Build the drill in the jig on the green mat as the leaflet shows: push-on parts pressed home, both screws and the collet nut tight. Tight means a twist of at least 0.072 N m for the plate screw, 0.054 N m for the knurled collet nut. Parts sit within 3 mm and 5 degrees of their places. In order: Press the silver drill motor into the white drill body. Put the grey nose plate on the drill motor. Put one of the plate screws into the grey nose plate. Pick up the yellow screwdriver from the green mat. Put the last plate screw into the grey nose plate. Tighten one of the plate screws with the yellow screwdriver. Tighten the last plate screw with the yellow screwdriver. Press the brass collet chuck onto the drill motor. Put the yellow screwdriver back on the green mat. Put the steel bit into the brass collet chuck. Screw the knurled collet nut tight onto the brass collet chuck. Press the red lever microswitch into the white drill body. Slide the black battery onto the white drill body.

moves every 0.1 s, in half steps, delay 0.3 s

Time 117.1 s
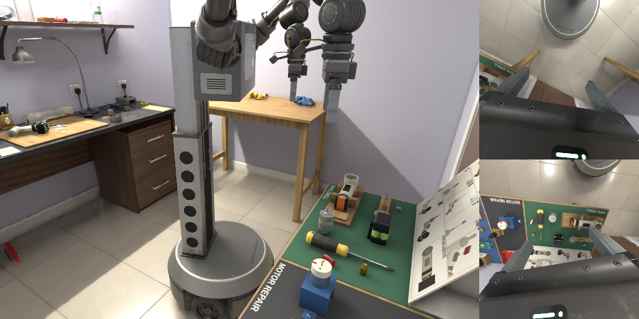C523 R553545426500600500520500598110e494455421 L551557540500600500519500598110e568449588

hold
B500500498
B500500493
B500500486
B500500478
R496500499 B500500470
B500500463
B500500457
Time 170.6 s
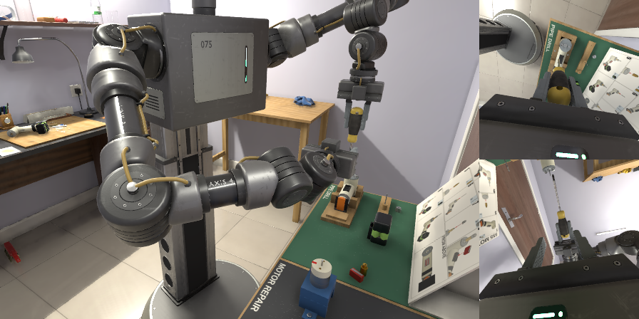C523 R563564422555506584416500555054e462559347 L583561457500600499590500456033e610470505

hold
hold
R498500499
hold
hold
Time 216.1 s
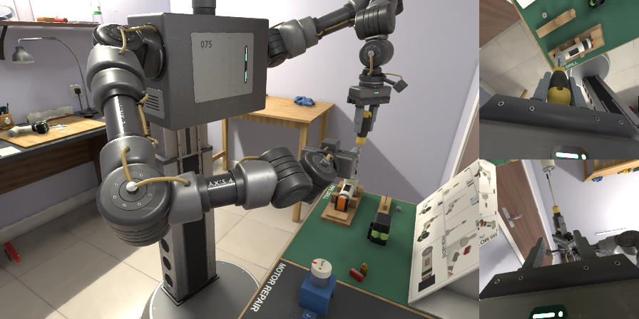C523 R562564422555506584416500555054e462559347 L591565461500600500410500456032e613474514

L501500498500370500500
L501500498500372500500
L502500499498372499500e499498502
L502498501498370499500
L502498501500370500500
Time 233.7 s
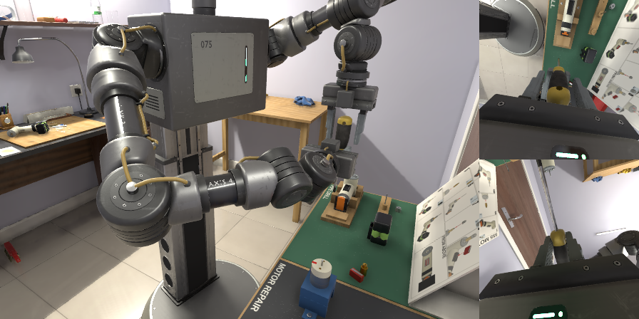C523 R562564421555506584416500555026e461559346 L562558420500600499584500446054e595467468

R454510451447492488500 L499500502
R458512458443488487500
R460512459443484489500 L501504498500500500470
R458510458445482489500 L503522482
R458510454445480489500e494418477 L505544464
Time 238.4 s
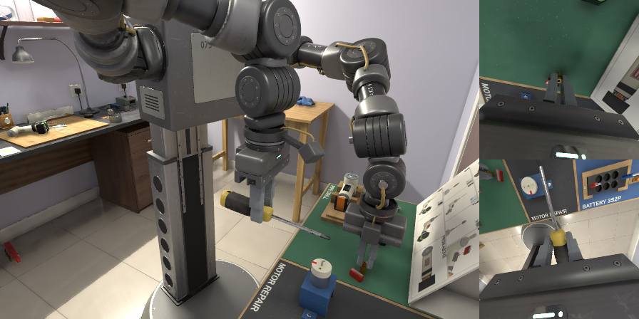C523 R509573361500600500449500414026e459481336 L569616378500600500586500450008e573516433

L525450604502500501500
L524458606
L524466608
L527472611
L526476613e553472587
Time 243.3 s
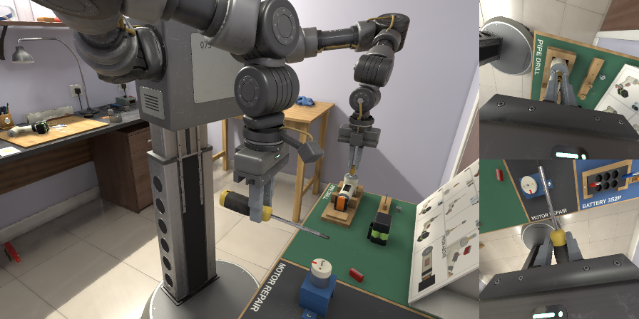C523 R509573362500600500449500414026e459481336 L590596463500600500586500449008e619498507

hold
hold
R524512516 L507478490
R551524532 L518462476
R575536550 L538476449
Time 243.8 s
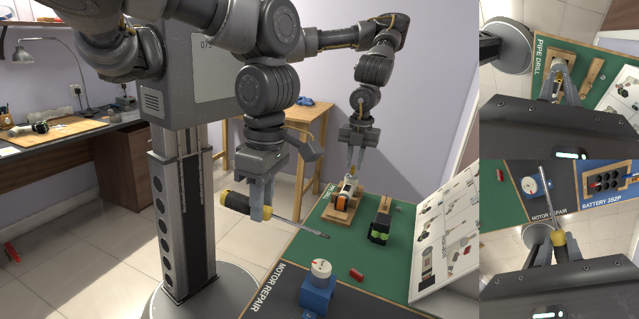C523 R509573362500600500449500414026e459481336 L589596463500600500586500449020e619497507

R588540556 L555512429
R593544558 L565540417e494522436
R593544558 L562554419
R589542558 L549552433
R588540560 L534544450
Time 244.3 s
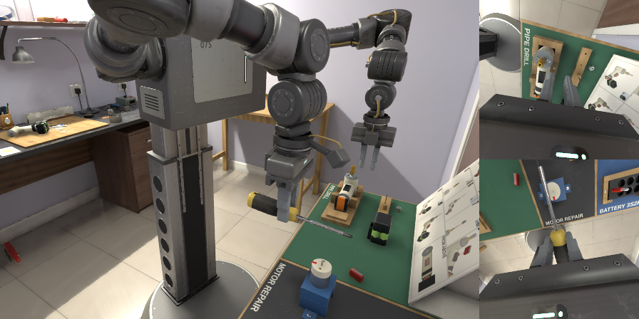C523 R522579370499600500449500414026e475486341 L596592454500600500586500449020e618495503

R591540559e584534567 L518526474
R591544559e582534575
R584558555
R570570546 L500500500
R546590528
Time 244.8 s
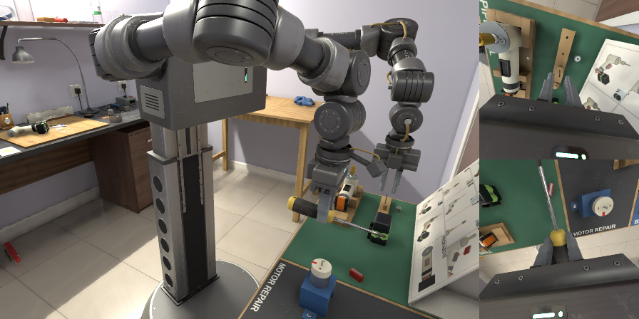C523 R547591386499600500449500414026e498495356 L607604439500600500586500449020e616502491

R523598513
R506588502
R501566498499500498500
R501546498
R498534499
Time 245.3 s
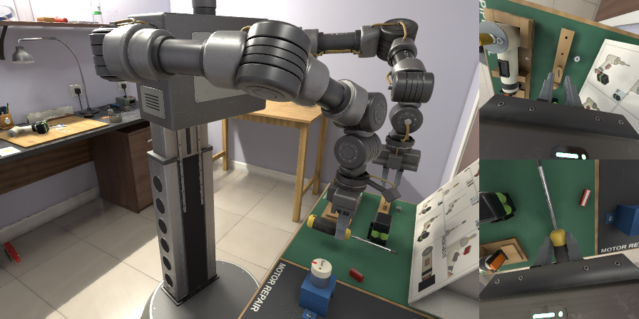C523 R560611395499600500449500414026e512510371 L607604439500600500586500449020e616503491

R498518499
hold
hold
hold
hold
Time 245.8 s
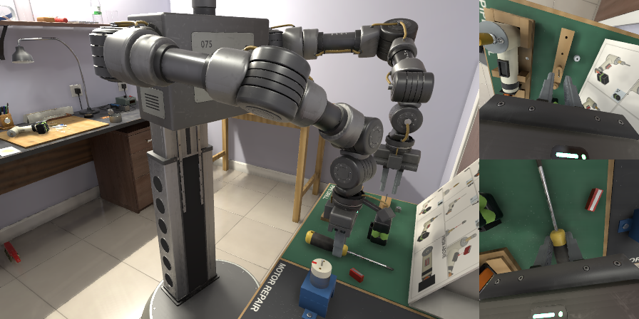C523 R560620395500600500449500414026e513519373 L607604439500600500586500449020e616503491

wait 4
L498514499
L498530499
L500536500502502501500
L500528500
L498516499500500500500
hold
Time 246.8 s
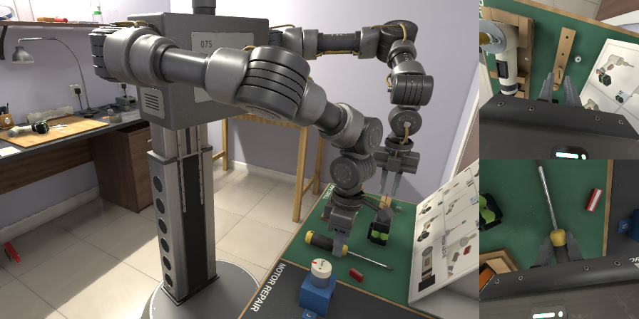C523 R560620394500600500449500414026e513519373 L607606439500600500586500449020e616505490

L500500500
L500500500500500500480
hold
hold
hold
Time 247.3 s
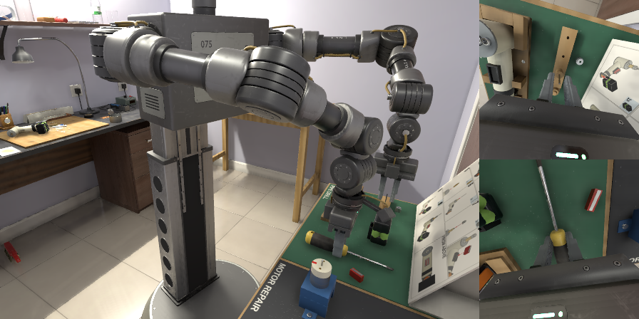C523 R560620394500600500449500414026e513519373 L607610439500600500586500449020e616507489

hold
hold
R500498500500500500520 L500476500
R500494500 L497450503e501462511
R500474500 L487438517e503452524
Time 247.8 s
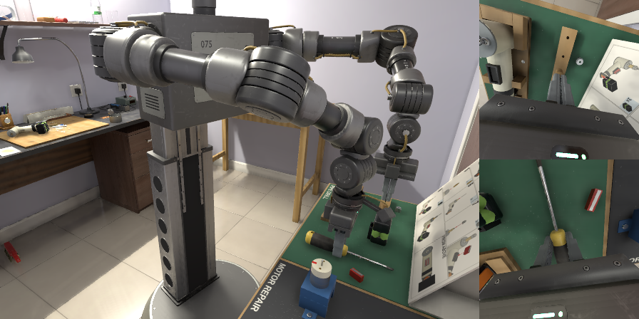C523 R560620394500600500449500414026e513519373 L607610439500600500586500449001e616507489

R496450499 L473442536
R480432490500502500500 L460436555
R461428478500504500500 L451428567
R441428461500506500500 L446422574
R428430453502506501500e440438430 L445426571e498448562
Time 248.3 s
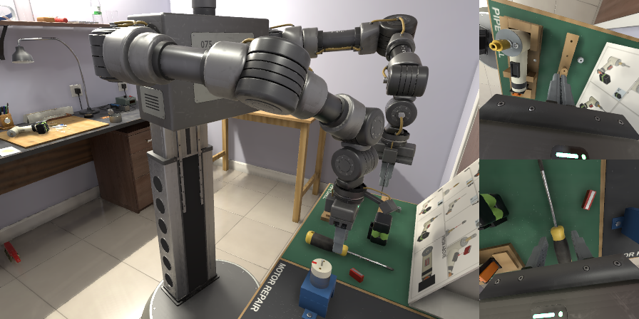C523 R560614394500600500449500414046e512515372 L604599443500600500586500449001e617500493

R421432449502506501500 L451452565
R420434448502508501500 L458480554
R418436448499508502500 L475498534
R418440446499508502500
R416444445499508502500 L500502500500500500500
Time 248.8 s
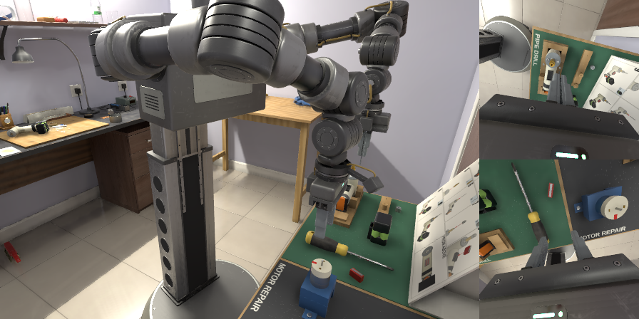C523 R544596384501600500445500416046e500501357 L591583460500600500586500449001e617489508

R412448444502508501500
R412448444502508501500e400456457 L498500499
R416448445501508502500
R428454453499508502500
R443466466499506502500
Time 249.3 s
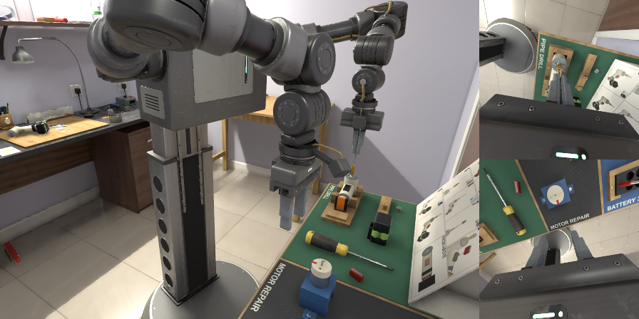C523 R526583372501600500440500420046e478489342 L589583463500600500586500449001e617489510

R468480480
R488492492
hold
hold
hold
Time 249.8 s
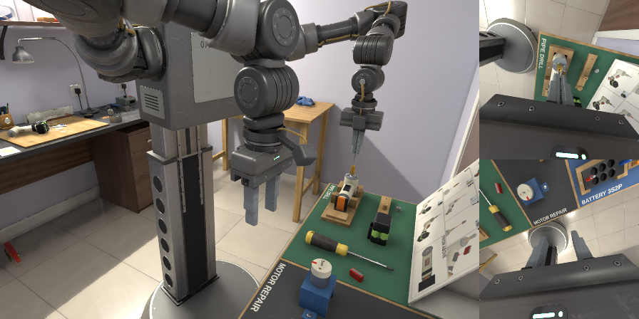C523 R509573361500600500436500423046e459482336 L589583463500600500586500449001e617489510

hold
hold
hold
L500508500
L500516500
L500518500
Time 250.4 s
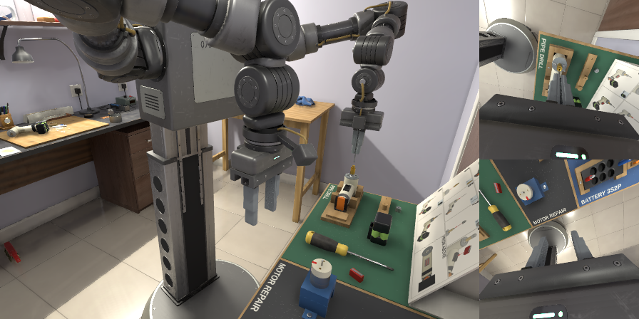C523 R509573361500600500436500423046e458482336 L589583463500600500586500449001e617489510

L500516500
hold
hold
hold
L500508500
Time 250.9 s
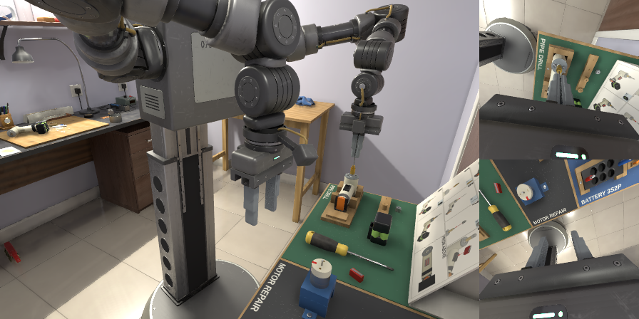C523 R509573361500600500436500423046e459482336 L589587463500600500586500449001e618491509

L500516500
L500522500
L499522502
hold
hold
L499506502
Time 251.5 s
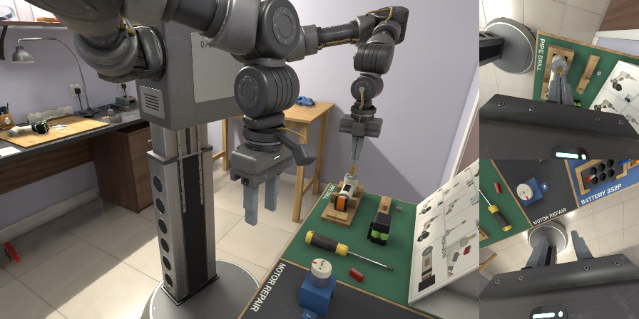C523 R509573361500600500436500423046e459482336 L589588463500600500586500449001e618493509

L500500500499500502519
hold
hold
L499498502
hold
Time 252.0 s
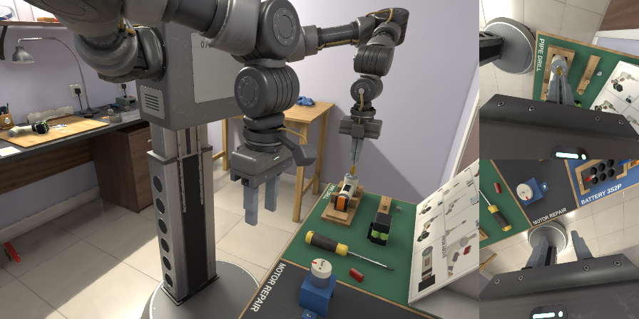C523 R509573361500600500436500423046e459482336 L589589463500600500586500449010e618494509

hold
hold
L502474499500498500510
L508454494500490500500
L528464477500460500500e494468500
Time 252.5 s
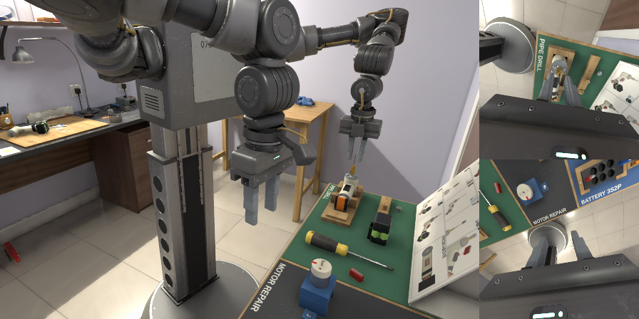C523 R509573361500600500436500423046e459482336 L589589463500600500586500449020e618494509

L549498463502430501500
L565540453502416501500
L567570451500414500500
L566586453501416498500
L563586457501416498500
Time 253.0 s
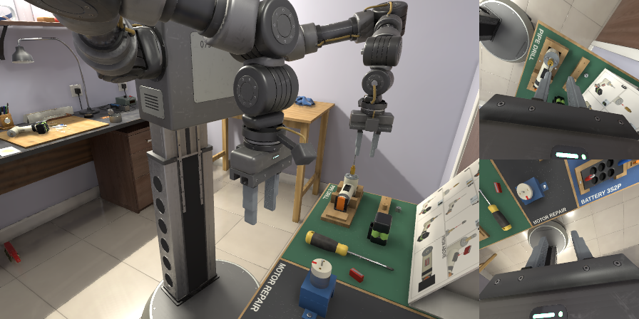C523 R509573362500600500436500423046e459482336 L596584458500600500598500479030e617489509

L561584456499416498500e499562456
L560584455499418498500e498562458
L554574460498428499500e495556461
L543560467498442499500e493546467
L527536481499466498500
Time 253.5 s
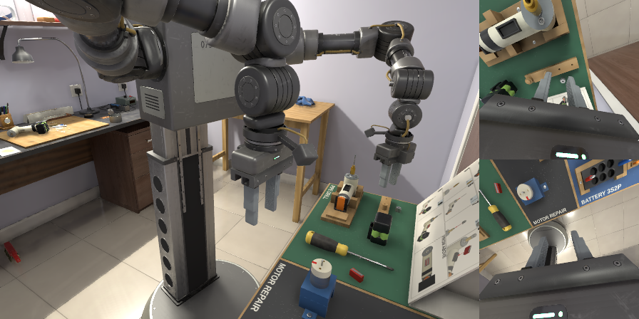C523 R509573361500600500436500423046e459482336 L612605447500600501587500550030e618504499

hold
hold
L498498499500500500500
hold
hold
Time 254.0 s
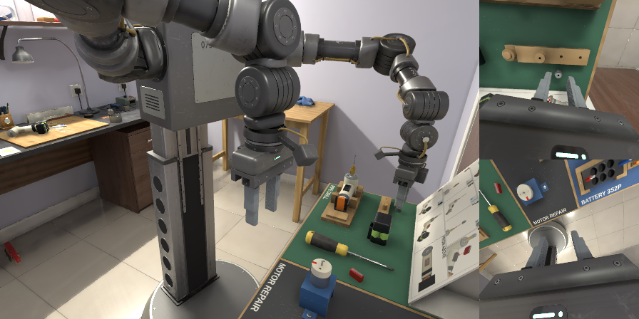C523 R509573361500600500436500423046e459482336 L620615441500600501565499576030e617513492

hold
hold
L498512499
L498526499498500499500
L500532500
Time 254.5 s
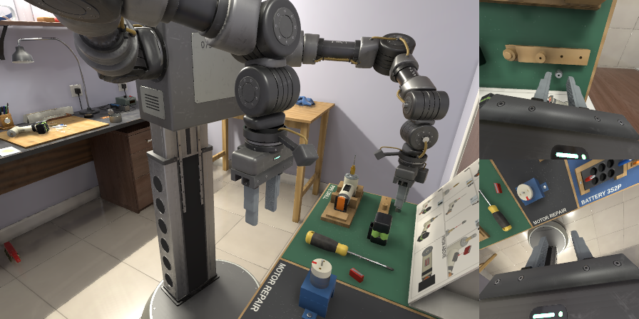C523 R509573361500600500436500423046e458482336 L620615441500600501565499576030e617513492

L500524500
L500514500
hold
hold
L500498500500500500470
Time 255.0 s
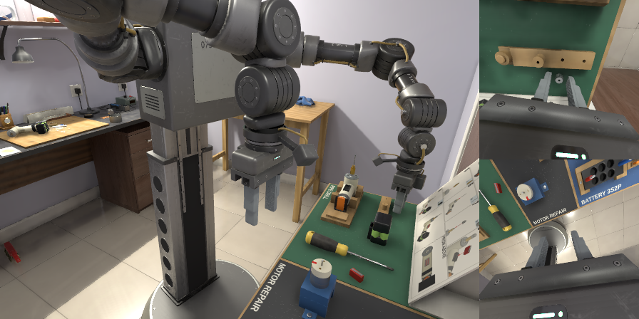C523 R509573361500600500436500423046e458482336 L619621441500600500565500576030e617516492

L500500500
hold
hold
L500500500
hold
hold
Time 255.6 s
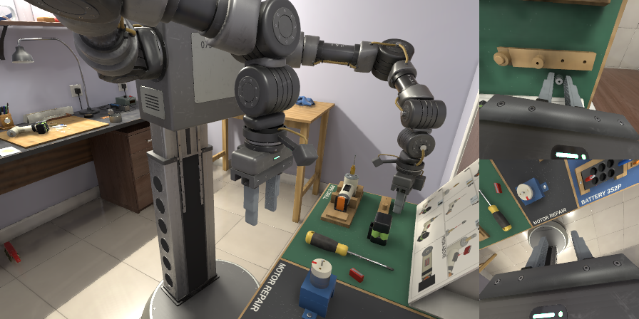C523 R509573361500600500436500423046e458482336 L619621441500600500565500576015e617517491

hold
L491478508500504500500
L481452515500508500500
L465428527500516500500
Re500498500 L451416537499522502500e508442542
L443410543499524502500e506434548
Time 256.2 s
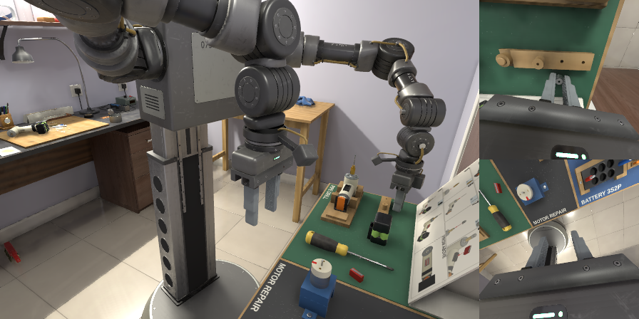C523 R509573361500600500436500423046e458482336 L619619442500600500566500575015e617516492

L441410543502524501500
L441414543502526501500
L441412543502526501500
L440414545501526502500
L440422545502526501500
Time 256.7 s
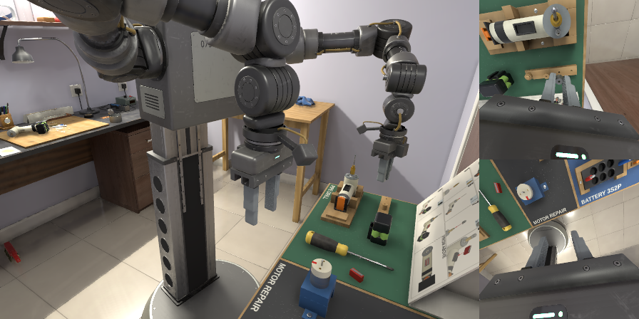C523 R509573361500600500436500423046e459482336 L607600450500600499578500563015e619502503

L445454542502524501500
L454488536502520501500
L471506520501512502500
hold
hold
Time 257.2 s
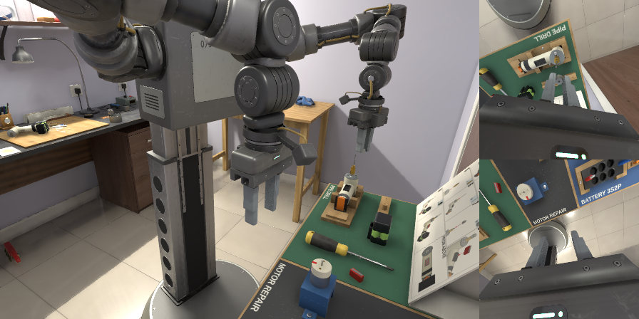C523 R509573361500600500436500423046e459482336 L592581461501600500590500543015e618491511

hold
hold
hold
hold
hold
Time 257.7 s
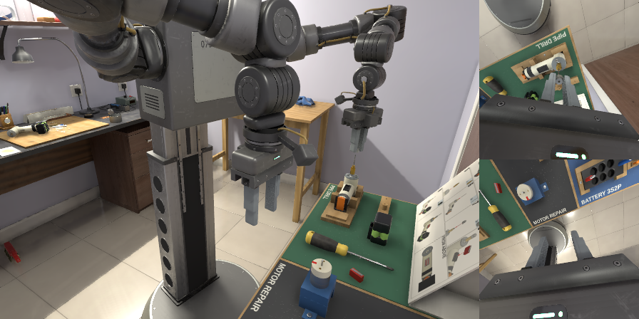C523 R509573361500600500436500423046e459482336 L589582463500600500592500540015e618491512

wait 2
L498512499500490500500e500500494
L498526499501484498500
L498530499501486498500
L501526498
L501534498
L500542500
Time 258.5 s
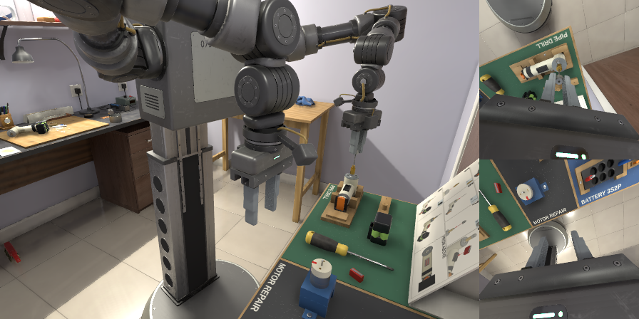C523 R509573361500600500436500423046e459482336 L589584463500600500589500545015e618492511

L499540502
L499530502
L500516500
hold
hold
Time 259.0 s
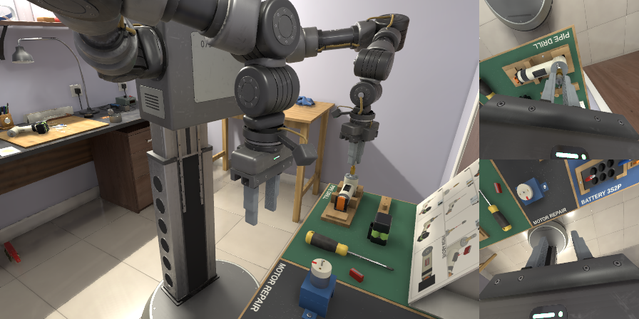C523 R509573361500600500436500423046e459482336 L589593463500600500588500547015e619498508

hold
L498504499500538500500
L498504499500578500500
L498504499500608500500e500500500
L500504500500620500500
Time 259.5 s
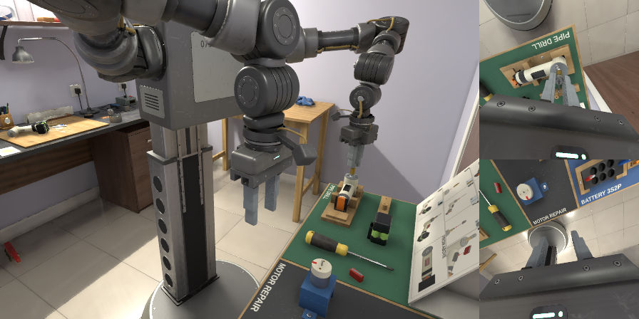C523 R509573361500600500436500423046e459482336 L589594463500600500588500547015e619500508

L500504500500626500500e500496500
L500504500500628500500
L500504500500628500500
L498504499500628500500
L498504499500628500500e499496496
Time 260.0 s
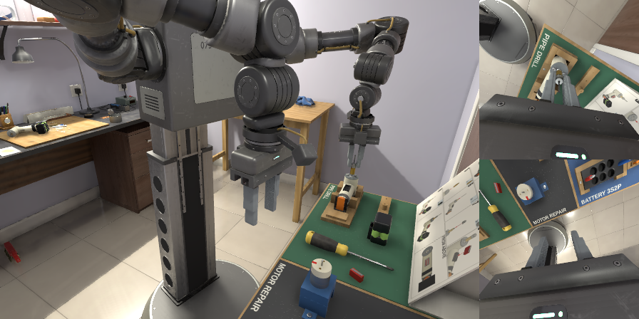C523 R509573361500600500436500423046e458482336 L589595463500600500593500464015e619499509

L498504499500630500500
L498504499500628500500
L500504500500628500500
L499504502500628500500e500500500
L499504502500628500500
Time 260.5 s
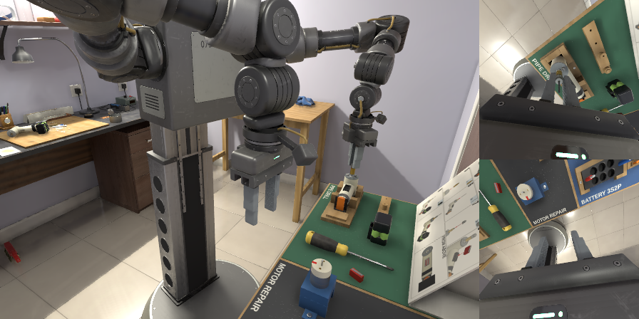C523 R509573361500600500436500423046e459482336 L589595463500600500511500401015e619499508

L499504502500628500500
L500504500500626500500e500502500
L500504500500628500500
L499504502500628500500
L499504502500628500500e500498500
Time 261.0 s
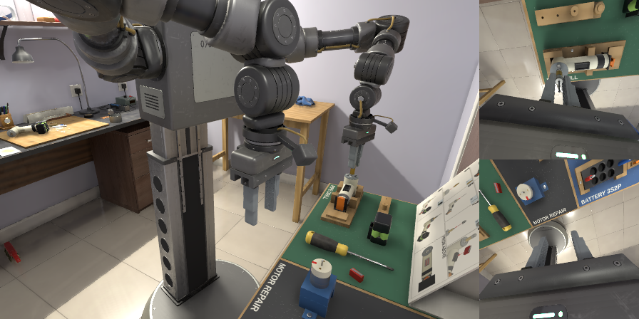C523 R509573361500600500436500423046e459482336 L589595463500600500417500445015e619499508

L499504502500628500500
L500504500500630500500
L500502500500628500500e501500498
L500502500500628500500
L500504500500626500500
